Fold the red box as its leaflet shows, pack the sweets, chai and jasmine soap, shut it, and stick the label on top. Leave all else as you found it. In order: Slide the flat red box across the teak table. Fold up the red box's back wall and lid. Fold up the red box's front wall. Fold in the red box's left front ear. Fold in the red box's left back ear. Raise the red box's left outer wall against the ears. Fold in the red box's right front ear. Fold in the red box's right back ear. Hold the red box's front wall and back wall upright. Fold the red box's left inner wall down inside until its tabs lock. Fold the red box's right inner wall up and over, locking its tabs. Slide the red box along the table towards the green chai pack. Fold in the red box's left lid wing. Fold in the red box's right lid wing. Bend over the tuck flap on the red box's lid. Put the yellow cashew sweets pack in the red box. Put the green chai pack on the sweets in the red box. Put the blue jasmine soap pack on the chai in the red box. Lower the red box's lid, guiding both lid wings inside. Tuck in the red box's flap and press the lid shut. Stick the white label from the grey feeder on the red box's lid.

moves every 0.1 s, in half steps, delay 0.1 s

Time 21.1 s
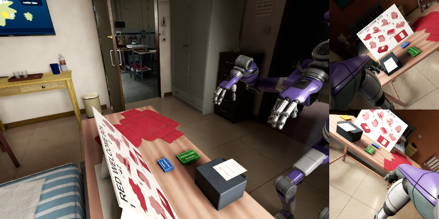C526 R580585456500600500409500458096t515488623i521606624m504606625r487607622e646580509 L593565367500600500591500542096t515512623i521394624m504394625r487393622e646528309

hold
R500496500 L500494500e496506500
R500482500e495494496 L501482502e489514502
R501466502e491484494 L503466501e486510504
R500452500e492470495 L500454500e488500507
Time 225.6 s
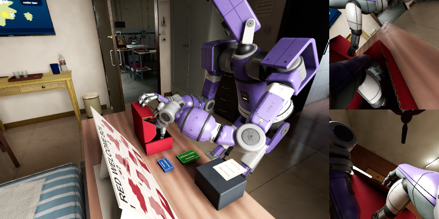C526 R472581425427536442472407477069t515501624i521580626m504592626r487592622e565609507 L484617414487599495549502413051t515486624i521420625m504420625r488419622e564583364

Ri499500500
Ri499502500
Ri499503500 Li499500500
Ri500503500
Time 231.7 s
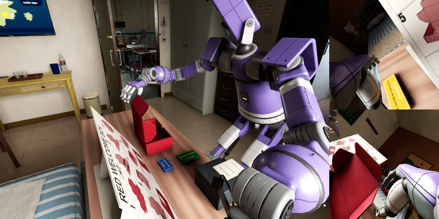C526 R452577440465582455468444424053t515513624i521581625m504581625r487582622e520568537 L510606276505600493582500557096t514535608i521371608m504371609r487373608e589565334

L500520500500502500500t500495504i500505504m500505504r500505504
L499548503500506500500t500495505m500506505r500505504
L499560506t500495504i500504504m500506504r500505504
L499554503i500504503m500505504r500505504
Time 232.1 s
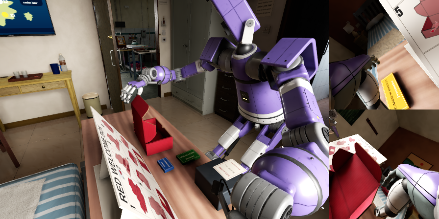C526 R452577440465582455468444424053t515513624i521581625m504581625r487582622e520568537 L510610276505600492583500555096t515532610i521375610m504374612r488375609e589567335

L500534500t500498502i500504504m500505504r500505504
Lt500498502i500505504m500505504r500505504
L500502500t500497502i500505504m500505504r500505504
Lt500497502i500506504m500505504r500505503
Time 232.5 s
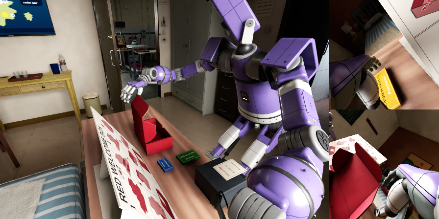C526 R452577440465582455468444424053t515513624i521581625m504581625r487582622e520568537 L510618276505600492584500554096t515529613i521379615m504380617r488380614e588569336

L500500500t500497502i500506504m500506504r500506504
Lt500497502i500506503m500506503r500506503
Lt500496502i500506503m500506503r500505503
Lt500495503i500505503m500506503r500505503
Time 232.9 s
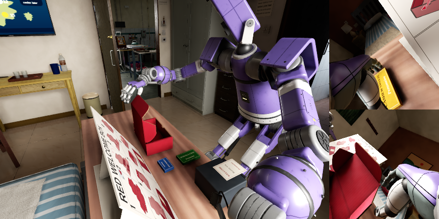C526 R452577440465582455468444424053t515513624i521581625m504581625r487582622e520568537 L510618276505600492584500554096t515524616i521387620m504388622r488388619e588569336

Lt500495502m500505502r500505502
Lt500496502i500504502m500506501r500506501
Lt500495503i500505503m500505501r500505500
Lr500506500
